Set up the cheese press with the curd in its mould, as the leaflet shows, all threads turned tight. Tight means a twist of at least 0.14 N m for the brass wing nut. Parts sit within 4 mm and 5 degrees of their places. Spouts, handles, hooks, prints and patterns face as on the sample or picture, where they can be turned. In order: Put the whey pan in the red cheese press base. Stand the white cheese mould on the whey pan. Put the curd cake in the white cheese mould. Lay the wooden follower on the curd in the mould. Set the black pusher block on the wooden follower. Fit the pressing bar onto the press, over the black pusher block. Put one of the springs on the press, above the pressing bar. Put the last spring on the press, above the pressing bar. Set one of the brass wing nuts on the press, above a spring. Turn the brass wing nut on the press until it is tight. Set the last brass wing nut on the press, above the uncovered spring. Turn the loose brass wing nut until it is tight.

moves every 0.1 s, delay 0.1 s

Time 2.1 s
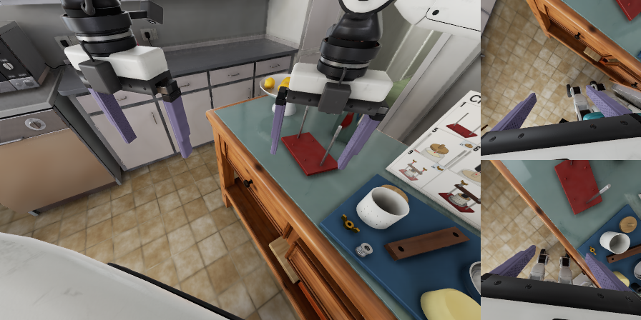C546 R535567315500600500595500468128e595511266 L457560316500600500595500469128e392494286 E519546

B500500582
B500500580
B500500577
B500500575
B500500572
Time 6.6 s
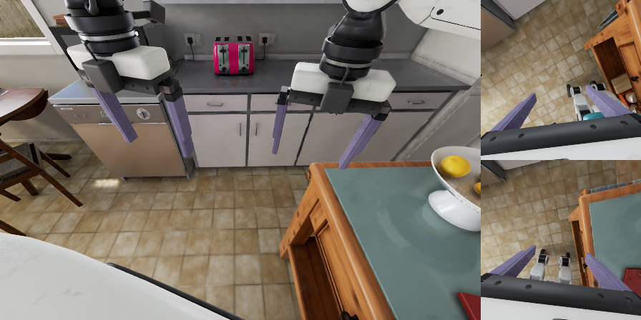C546 R536567315500600500595500468128e592512271 L457560317500600500595500469128e388494281 E519546

B500500425
B500500422
B500500420
B500500419
B500500419
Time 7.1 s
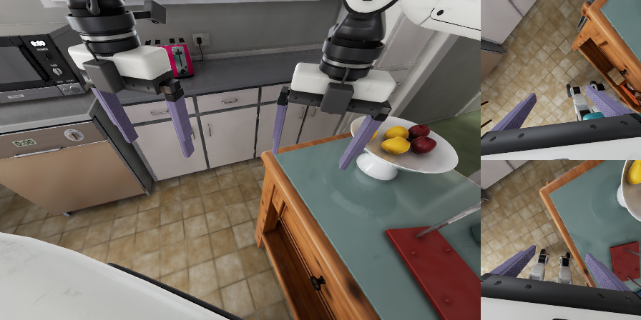C546 R536567315500600500595500468128e592512272 L458560317500600500595500469128e388493280 E519546

R501500500 B500500419
B500500420
B500500422
B500500425
B500500429
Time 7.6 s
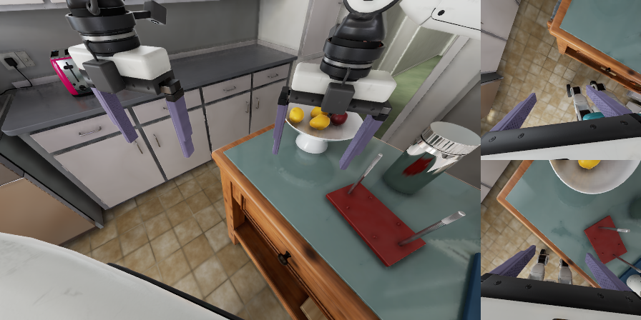C546 R536567315500600500595500468128e592512271 L458560317500600500595500469128e388493280 E519546

B500500433
B500500438
R499500500 B500500444
B500500450
L499500500 B500500457
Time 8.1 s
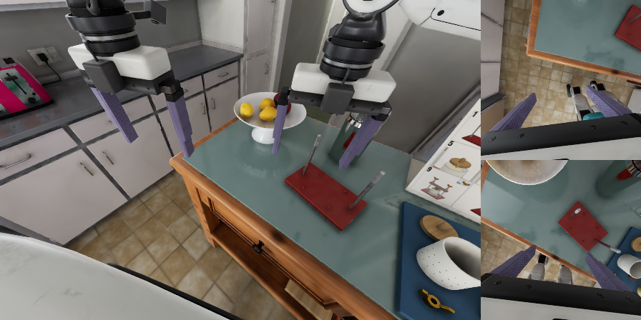C546 R536567315500600500595500469128e593512270 L458560317500600500595500469128e389493281 E519546

B500500464
B500500472
R499500500 B500500481
L499500500 B500500489
hold
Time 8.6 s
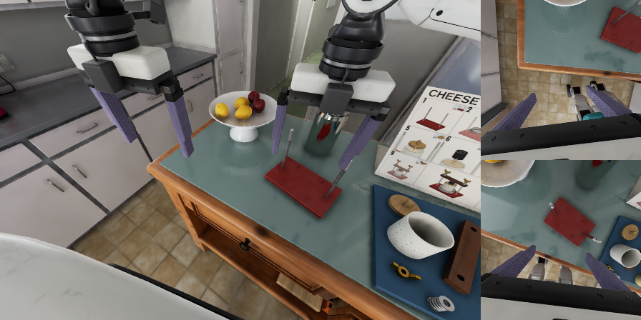C546 R536567315500600500595500469128e593512269 L457560317500600500595500469128e390494283 E519546

L499500499
hold
L500500500
hold
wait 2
E489500
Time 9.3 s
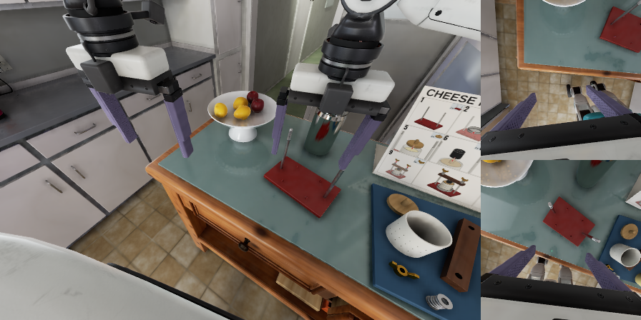C546 R536567315500600500595500468128e593512269 L457560317500600500595500469128e390494283 E519546

E464500
E430500
E399500
E378500
E372500
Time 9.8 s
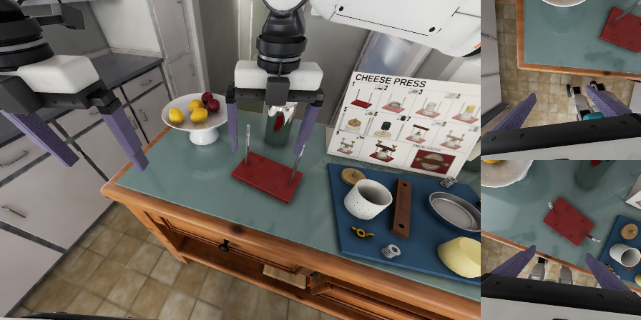C546 R508567322500600500600500499128e577512295 L433560299500600500600500499128e379494247 E501546

E381500
E406500
E441500
hold
hold
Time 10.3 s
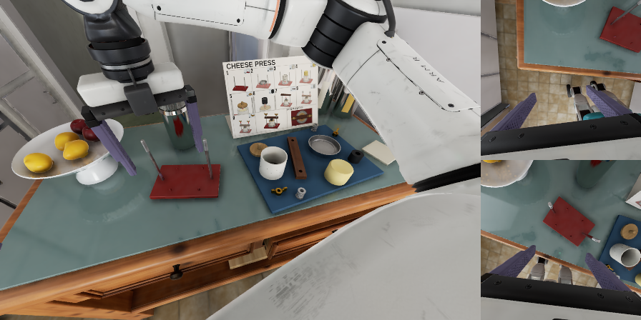C546 R460567313500600500587500550128e533512325 L406560255500600500587500550128e387494183 E470546

hold
hold
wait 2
R507501504500500500460
R516502508500500500460
R525504513500500500460
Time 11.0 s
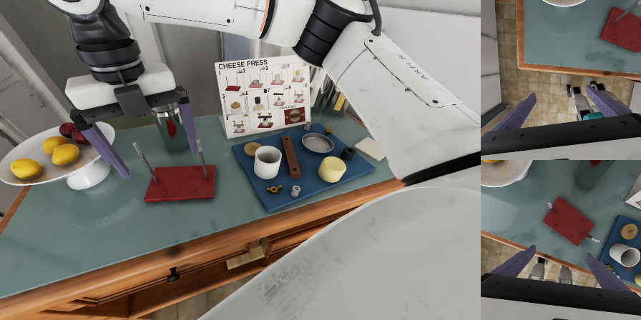C546 R459567313500600500586500552128e532512327 L406560253500600500585500552128e388494180 E469546

R532505518
R539506521
R544506523500500499460e545507506
R546507524500500499460e546507503
R545506525500500500460e546510501
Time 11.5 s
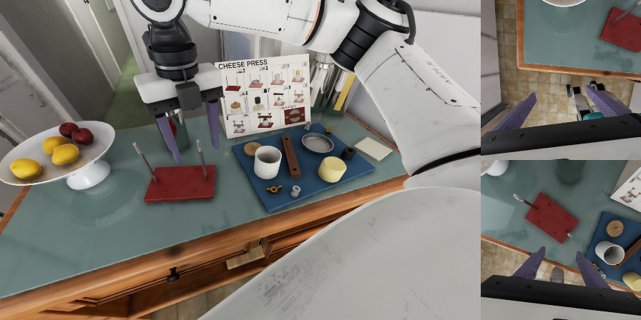C546 R478570323500600500585500552071e551515331 L406560253500600500585500552128e388494180 E469546

R545506525500500500472e545511498
R546506524e543508494
R546507524
R545507524500500499500
R545508524
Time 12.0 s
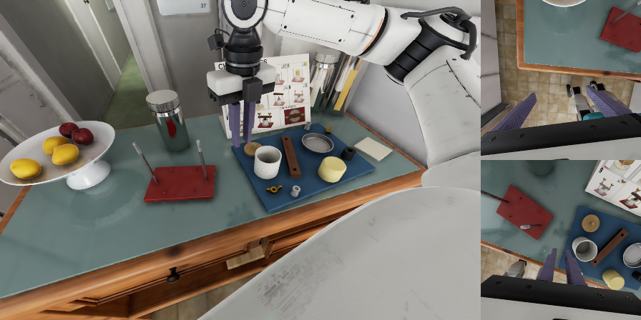C546 R503573336499600500585501552022e577521329 L406560253500600500585500552128e388494180 E469546

R545509525
R545510524
R544511524
R544513524
R544514524
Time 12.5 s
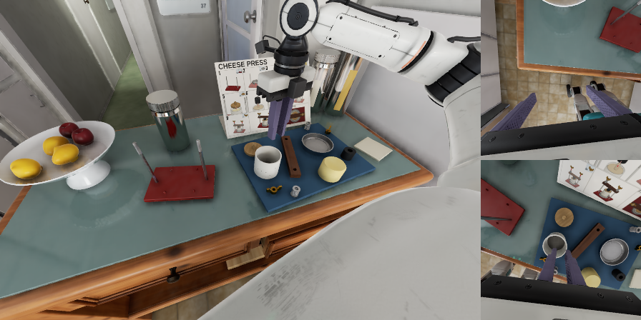C546 R527578350499600500585501552022e595528322 L406560253500600500585500552128e388494180 E469546

R543516523
R542518523e518504485
R540522522
R537525520
R530528516
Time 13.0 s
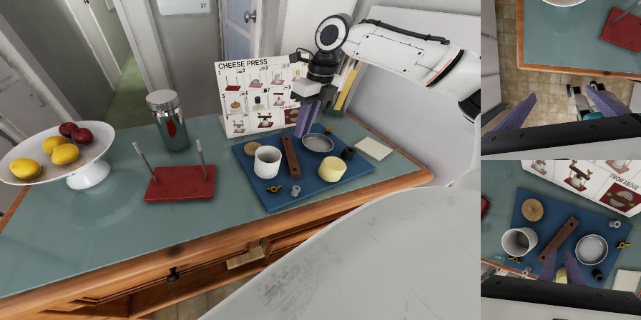C546 R551588362499600500585501552022e607532313 L406560253500600500585500552128e388494180 E469546

R520528511
R511523506
R504516503
R501508501
hold
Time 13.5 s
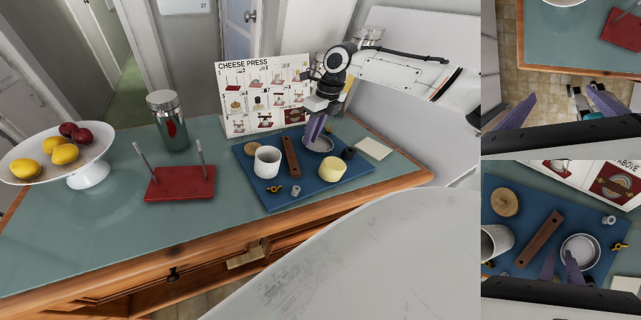C546 R561601368500600500585500552022e610535311 L406560253500600500585500552128e388494180 E469546

hold
hold
R500507500
R500514500500500500493
R500516500
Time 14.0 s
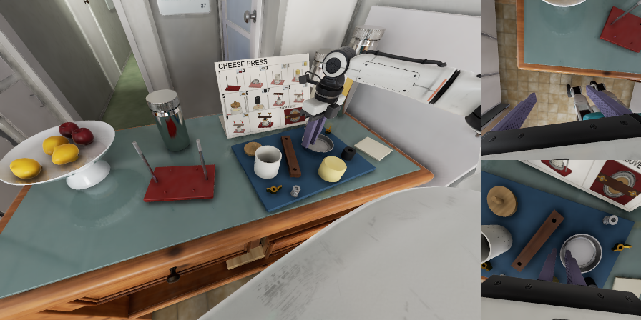C546 R561604368500600500585500552022e610535311 L406560253500600500585500552128e388494180 E469546

R500513500
R500508500
hold
hold
R500500500500500500485
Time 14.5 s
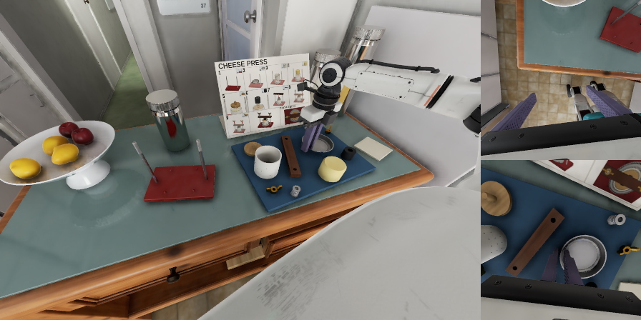C546 R561608368500600500585500552015e610536311 L406560253500600500585500552128e388494180 E469546

hold
hold
hold
hold
hold
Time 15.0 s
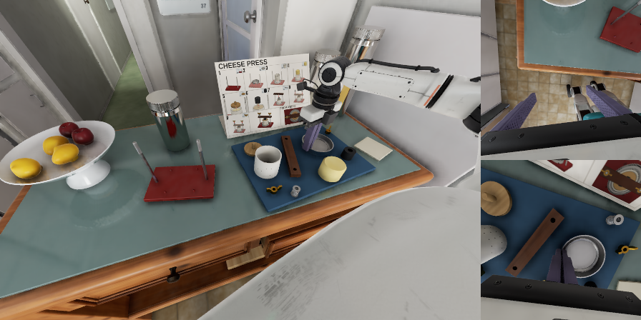C546 R561608368501600501586498552003e609536311 L406560253500600500585500552128e388494181 E469546

R500493499500500501500
R499483499
R497472497501500500500
R493464493
R483463483501498499500
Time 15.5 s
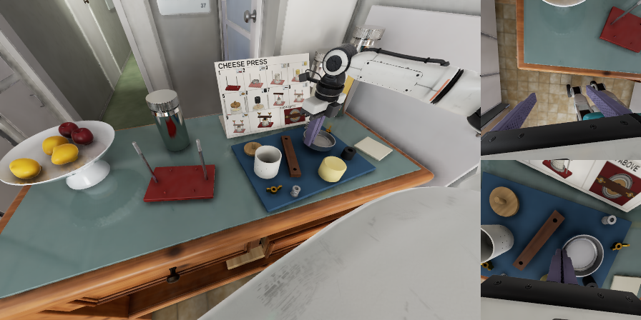C546 R560601367501600502585499552003e610535310 L406560253500600500585500552128e388494180 E469546

R472468473500495500500
R466476468500493500500
R463482466500491499500e491490508
R461486466500490499500e487490512
R459490465500490500500e484493514
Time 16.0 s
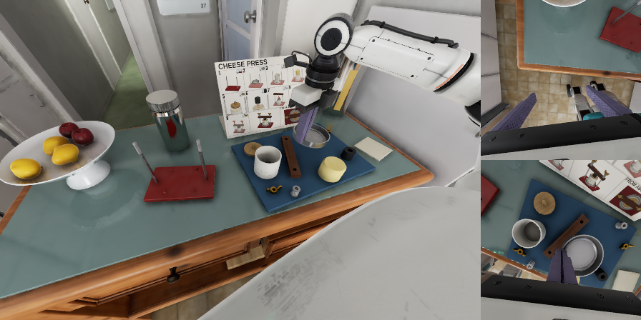C546 R543585351502600504579496562003e608532312 L406560253500600500586500552128e388494180 E469546

R459493465500490500500e480494516
R459493466500490500500e474490518
R458493467500489500500e471489519
R458494467500489500500e466488519
R457496467501490500500
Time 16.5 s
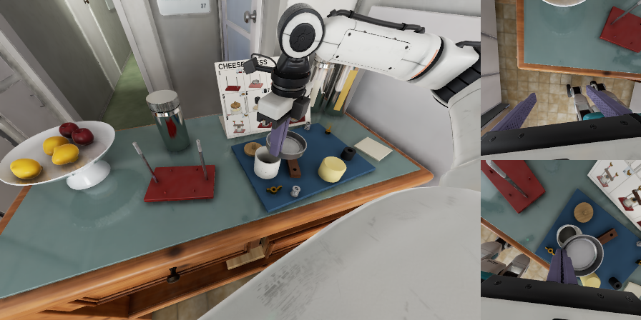C546 R521581332502600505565495576003e595527322 L406560253500600500585500552128e388494180 E469546

R457497467501490500500
R457497468500490500500
R457498469500490500500
R456498470500490499500e447487509
R455499471500490499500e445488505
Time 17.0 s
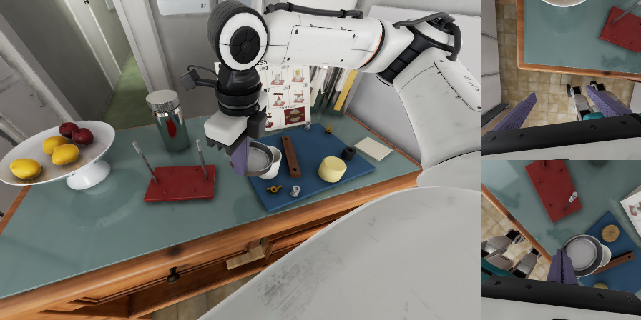C546 R497579315502600507549493587003e570521331 L406560253500600500585500552128e388494180 E469546

R453500472501490500500e445492501
R453502474501489500500e446495497
R452504479500489500500e448497493
R450508485500490500500
R451513497501490500500
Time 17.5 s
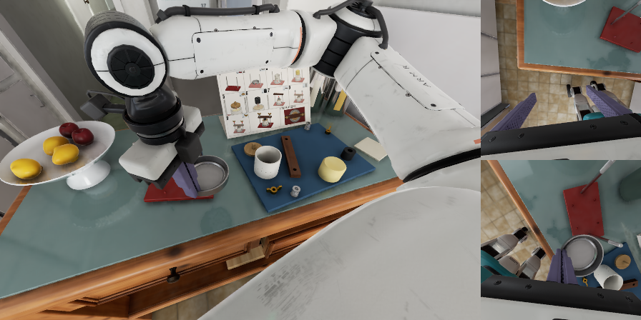C546 R471581301503600508531492595003e539517330 L406560253500600500585500552128e388494181 E469546

R455518511501490500500
R465524526501491500500
R476527536501493500500
R487527537501496501500
R494525532502498501500e503511503
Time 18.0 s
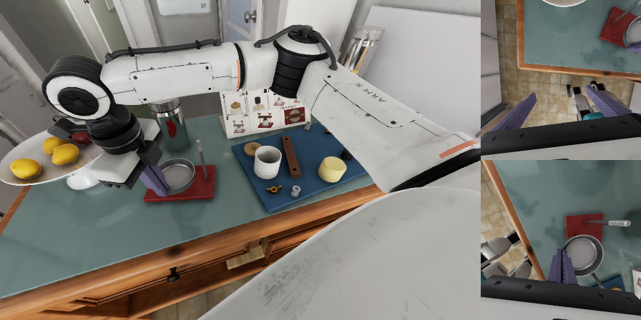C546 R452592311503600509515491598003e522524326 L406560253500600500585500552128e388494180 E469546

R499521522
R500515512502500500500
R501508505
hold
R500500501
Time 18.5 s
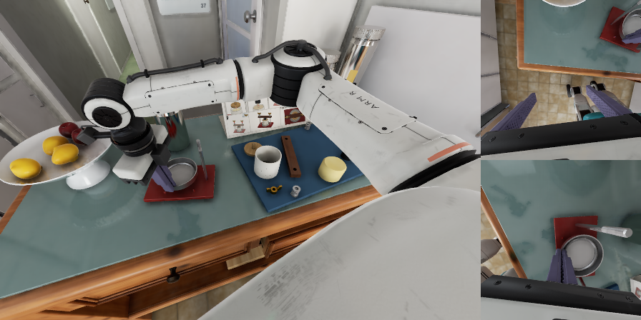C546 R451601319502599511514489598003e523528327 L406560253500600500585500552128e388494180 E469546

hold
R500501500
R500506500
R501511500
R501512500
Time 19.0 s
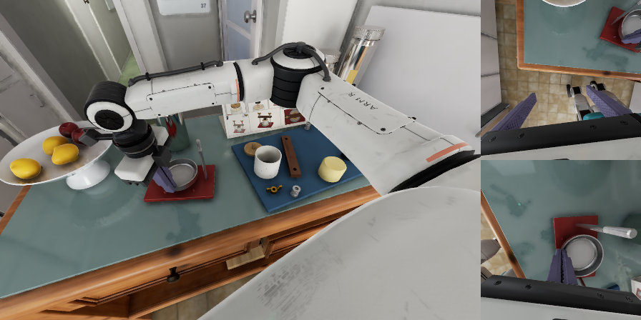C546 R451603319502599511514489598003e523529327 L406560253500600500585500552128e388494180 E469546

R500510500
R500508500
R500507500
R500504500
hold
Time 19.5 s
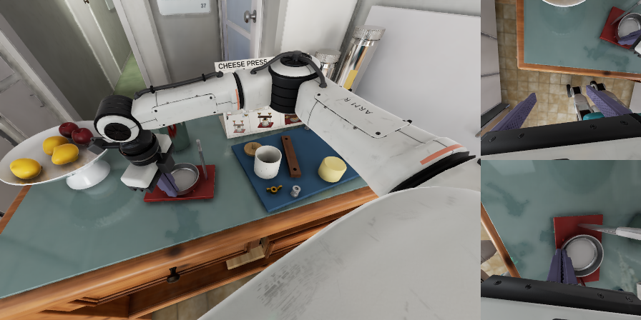C546 R451608319502599511514489598003e523532327 L406560253500600500585500552128e388494180 E469546

R500500500
hold
R500500500500500500516
hold
hold
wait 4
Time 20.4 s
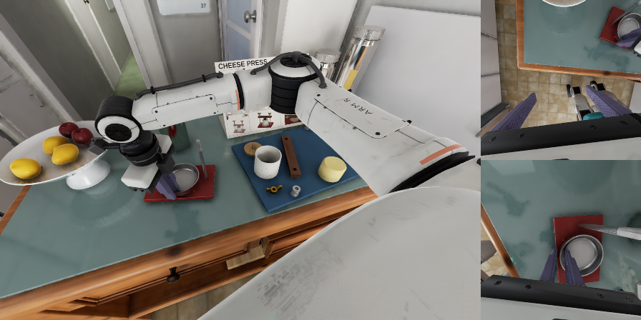C546 R451608319502599511514489598019e523532327 L406560253500600500585500552128e388494180 E469546

hold
R500492500499500500500
R501482499499500500540
R506472495499500501540
R512466490499500501540e513480503
R522465485498500500540e519478504
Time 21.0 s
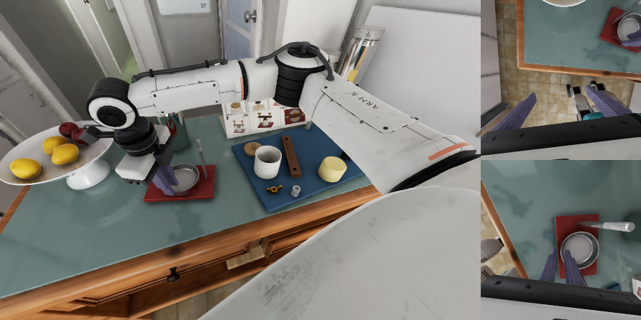C546 R453599317501600510514490598025e524529328 L406560253500600500585500552128e388494180 E469546

R532466482498500499540
R540470484498500500540
R544474490498500500538
R547478500
R547481509498500499500
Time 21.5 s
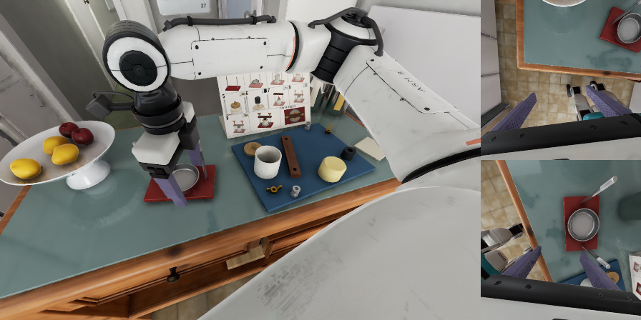C546 R472582310500600507514493599101e540520331 L406560253500600500585500552128e388494180 E469546

R546485519
R545489526498500499500e550500498
R543492530
R541495533499500500500
R540499535498500500500
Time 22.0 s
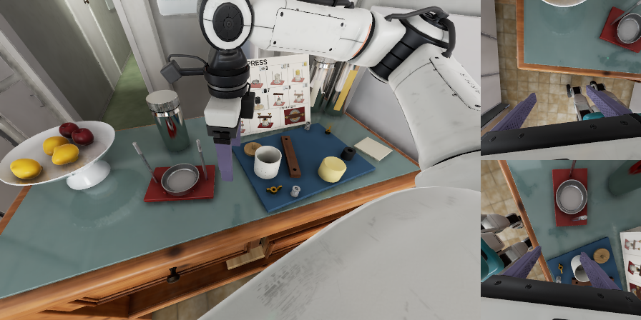C546 R497575323500600505514495599101e567520331 L406560253500600500585500552128e388494180 E469546

R539503536
R537510535499500499500
R535516532
R528522525499500500500
R520526517
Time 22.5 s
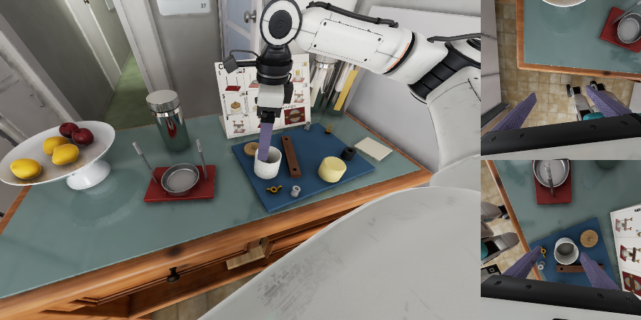C546 R517580341500600501514499599101e588527326 L406560253500600500585500552128e388494180 E469546

R511523509e510505495
R504517504500501500500
R500508501
R500503500
hold
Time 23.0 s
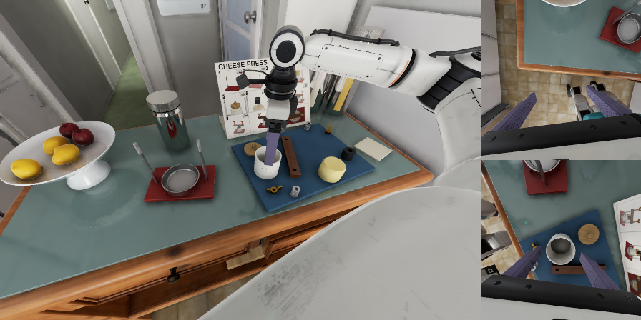C546 R521589345499600500515500599101e593531323 L406560253500600500585500552128e388494180 E469546

hold
R500508500499499499500
R500516500499499499490
R499519500
R500517499
R500510499
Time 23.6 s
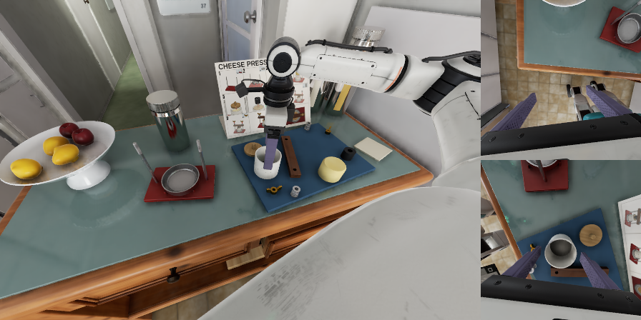C546 R521595345501600499514501599101e593533324 L406560253500600500585500552128e388494180 E469546

hold
R500500500
R500500501500500500488
hold
R500500500
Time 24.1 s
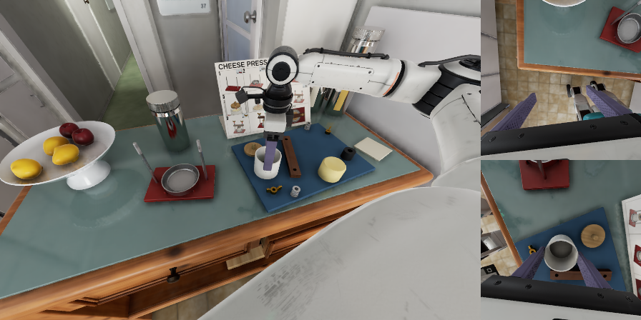C546 R521598345500600499514501599080e593534324 L406560253500600500585500552128e388494180 E469546

hold
hold
R499492499
R498482498
R493473493
R487468487
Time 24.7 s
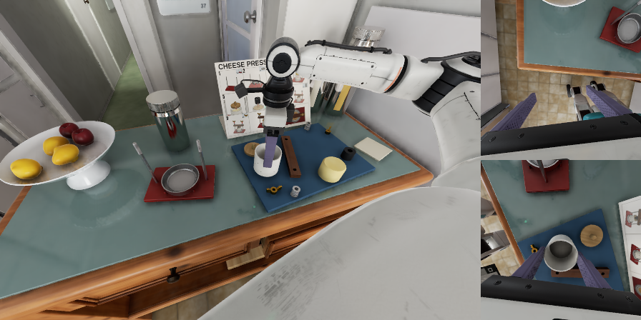C546 R520593344500600499514501599080e592533324 L406560253500600500585500552128e388494180 E469546

R478467479
R470469473e474482510
R464475470e468481511
R462481469e463485511
R460485470e460485509
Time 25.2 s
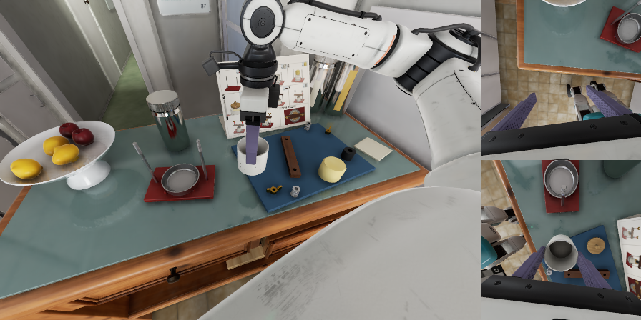C546 R505577331501600500514500599080e581525328 L406560253500600500585500552128e388494181 E469546

R458488471
R455491473
R453494475
R452497481
R451500489
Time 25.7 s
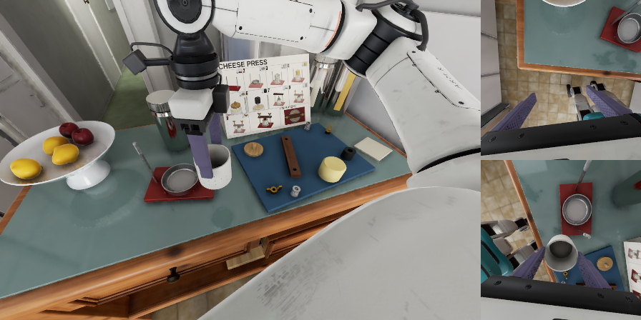C546 R481571316501600500514500599080e556518332 L406560253500600500585500552128e388494180 E469546

R452505503e457498494
R455510518e462501493
R463516530
R472521536
R481526533
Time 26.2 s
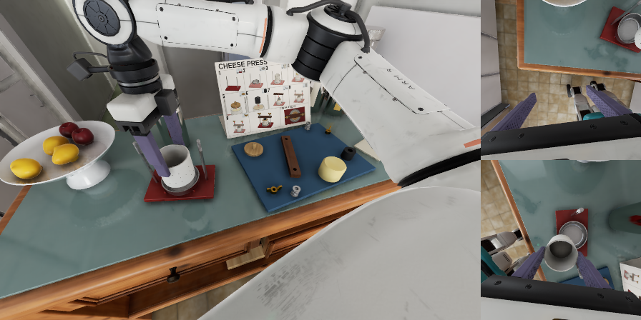C546 R458576323501600499514501599080e533518329 L406560253500600500585500552128e388494180 E469546

R489527526
R495523516
R498517508
R500509503
hold
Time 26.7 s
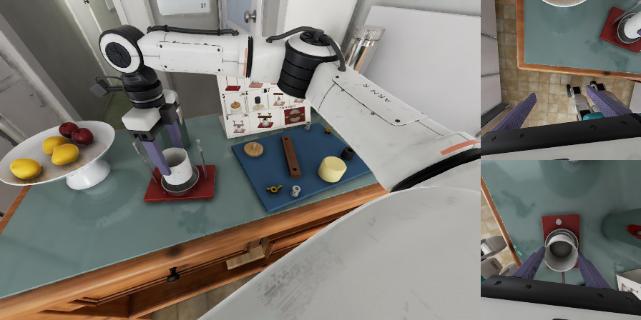C546 R453588332501600499514501599080e527525328 L406560253500600500585500552128e388494180 E469546

hold
R500499500500501500500
hold
hold
R500506500
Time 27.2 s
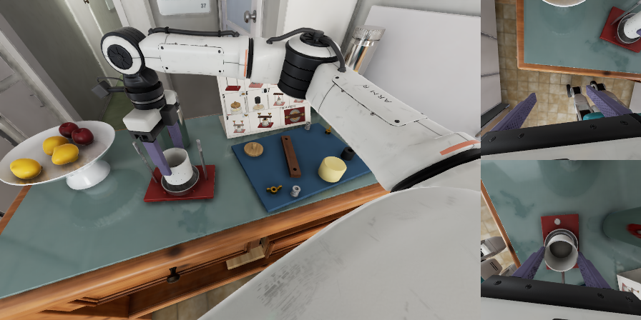C546 R453588332501600499515501599080e527526329 L406560253500600500585500552128e388494180 E469546

R500512500
R500514500e503505501
R500513500e503504501
R500510500e501502500
R501508500
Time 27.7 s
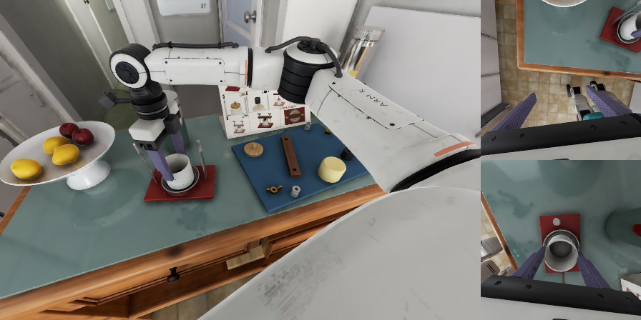C546 R453595332501600499515501599080e528528329 L406560253500600500585500552128e388494180 E469546

hold
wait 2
R500500500500500500514
hold
hold
R500500500
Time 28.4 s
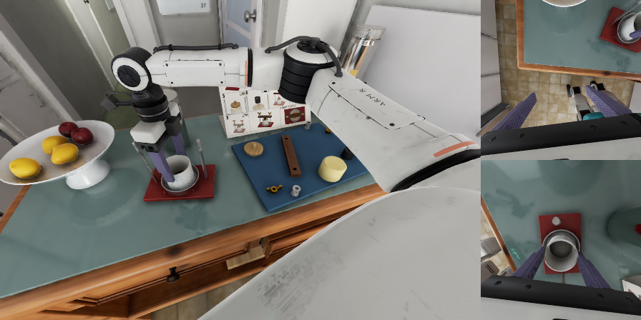C546 R453595332501600499515501599081e528528329 L406559253500600500585500552128e388494180 E469546

hold
hold
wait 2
R500492500
R501482500500500500494
R505472500
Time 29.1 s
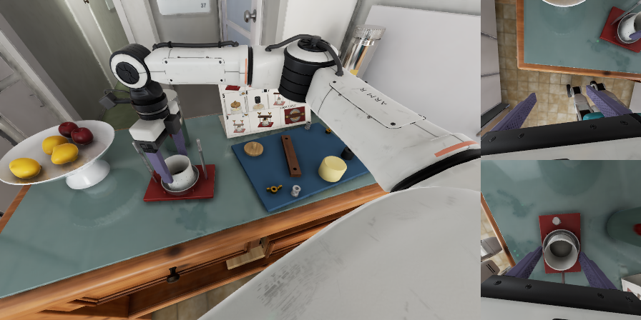C546 R453593332501600499515501599094e528528329 L406559253500600500585500552128e388494180 E469546

R512466501
R525466502
R538471501
R547478502e545489507
R550484502e549492505
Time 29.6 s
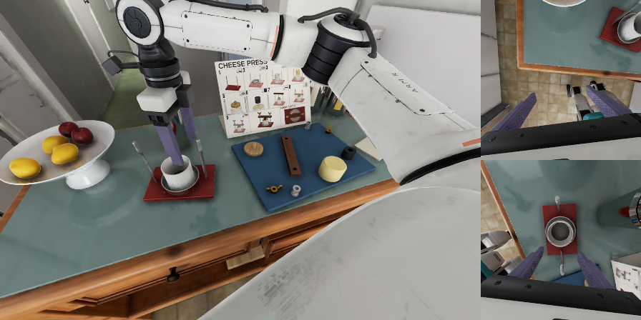C546 R466577333500600500514500599088e538521331 L406559253500600500585500552128e388494180 E469546

R552489502e550496502
R552492502
R553494503
R553496502
R553497502
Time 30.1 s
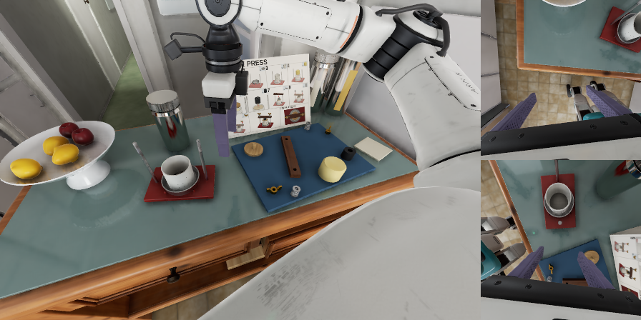C546 R495572334500600500515500599088e565520331 L406560253500600500585500552128e388494180 E469546

R553498503
R553500503500500500500
R553503503
R552505503
R552506503
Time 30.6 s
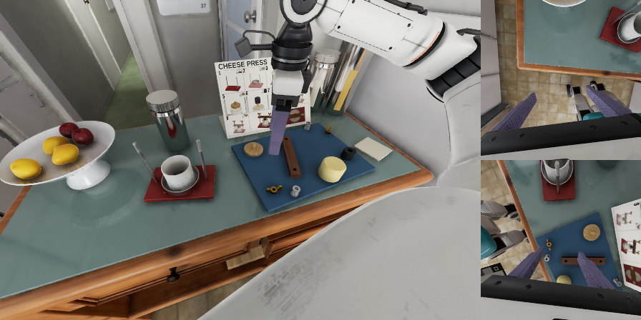C546 R524572336499600500515500599088e592525323 L406560253500600500585500552128e388494180 E469546

R552508503
R551510504
R551512504
R550514504
R548519503
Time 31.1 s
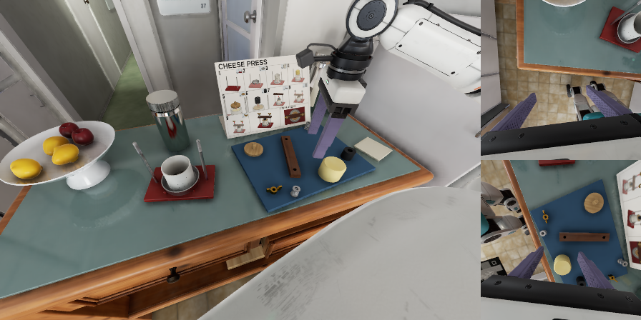C546 R552577338499600500515501599088e614533306 L406560253500600500585500552128e388494180 E469546

R545523503
R535526503e516510472
R524527502e510509480 Le500502500
R513522502
R506516501
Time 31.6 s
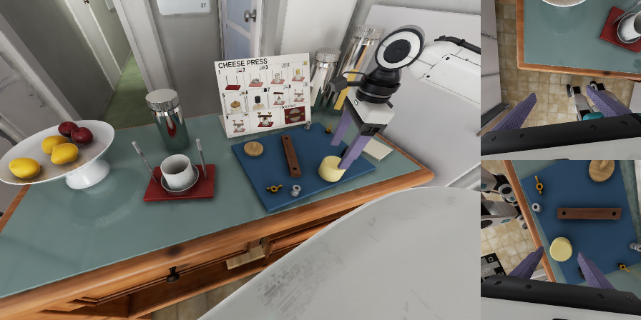C546 R571590339499600499514501599088e624538289 L406559253500600500585500552128e388494180 E469546

R502509500
hold
hold
hold
hold
R500507499
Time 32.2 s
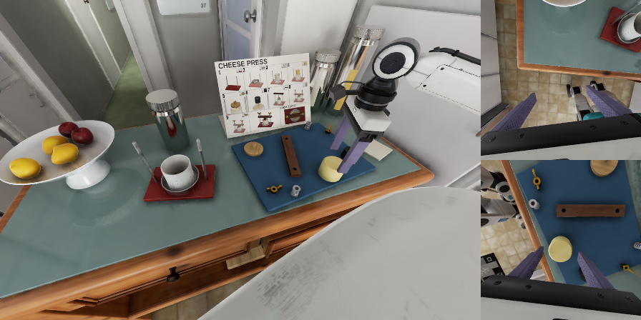C546 R572593340500600500515500599088e625539288 L406559253500600500585500552128e388494180 E469546

R500514499501500500497
R500515500
R500513500
R500508500
hold
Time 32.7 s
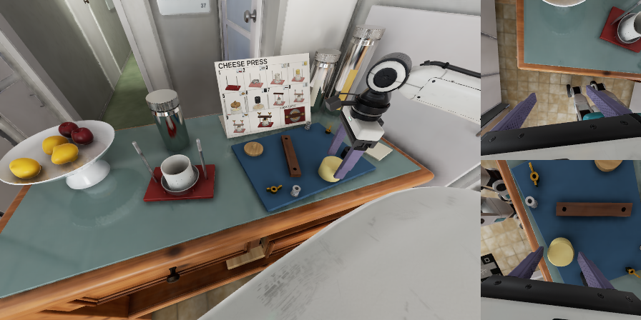C546 R572599339500600500515500599085e626539287 L406559253500600500585500552128e388494180 E469546

R500500500500500500497
hold
R500500500500500500497
hold
R500500500500500500497
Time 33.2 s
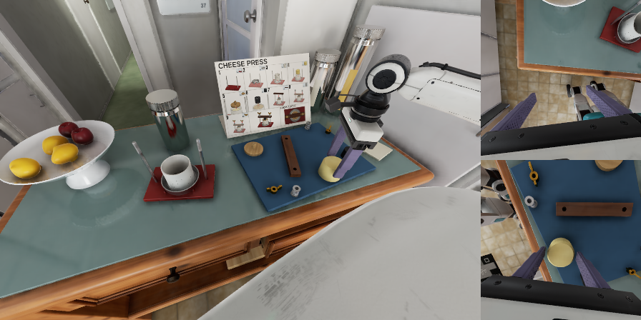C546 R572600339500600500515500599079e626539286 L406559253500600500585500552128e388494180 E469546

hold
R500499500500500500497
hold
R500500500500500500497
hold
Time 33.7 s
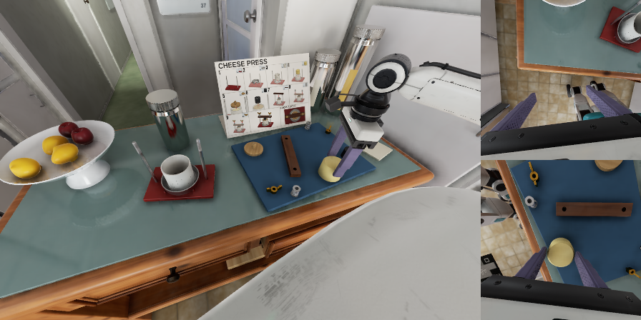C546 R572599339500600500515500599070e626539286 L406559253500600500585500552128e388494180 E469546

R500500500500500500497
hold
hold
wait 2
R500491500
R497481499
